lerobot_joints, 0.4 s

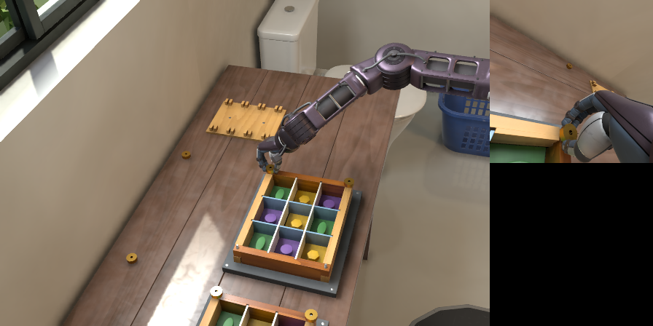R joints 92 13 -114 65 62 -66 94, 652 -66 75, 0 1 -100, 88 -47 0, 15, tips 6 25 103, 21 50 105, 6 56 105, -8 35 48, -18 34 43. Torso joints 652. Base. Camera 308 958 1076, 28 -69 -67, -95 -31 -7
{"j1.pos": 91.5, "j2.pos": 12.8, "j3.pos": -113.6, "j4.pos": 65.0, "j5.pos": 62.0, "j6.pos": -66.0, "j7.pos": 93.5, "grip.pos": 19, "thumb_x.pos": 6.1, "thumb_y.pos": 25.5, "thumb_z.pos": 103.2, "index_x.pos": 21.1, "index_y.pos": 50.4, "index_z.pos": 104.6, "middle_x.pos": 5.7, "middle_y.pos": 56.2, "middle_z.pos": 105.4, "ring_x.pos": -8.2, "ring_y.pos": 35.0, "ring_z.pos": 47.9, "little_x.pos": -18.0, "little_y.pos": 34.1, "little_z.pos": 43.4, "t1.pos": 652.1, "forward.pos": 0.0, "left.pos": 0.0, "turn_left.pos": 0.0}

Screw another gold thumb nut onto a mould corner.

{"j1.pos": 91.6, "j2.pos": 12.4, "j3.pos": -113.7, "j4.pos": 64.7, "j5.pos": 62.2, "j6.pos": -68.1, "j7.pos": 95.0, "grip.pos": 1, "thumb_x.pos": 20.2, "thumb_y.pos": 48.4, "thumb_z.pos": 94.3, "index_x.pos": 18.4, "index_y.pos": 40.6, "index_z.pos": 101.2, "middle_x.pos": 4.4, "middle_y.pos": 39.8, "middle_z.pos": 98.5, "ring_x.pos": -8.2, "ring_y.pos": 35.2, "ring_z.pos": 47.2, "little_x.pos": -17.8, "little_y.pos": 34.6, "little_z.pos": 42.9, "t1.pos": 652.0, "forward.pos": -0.1, "left.pos": 0.0, "turn_left.pos": 0.0}
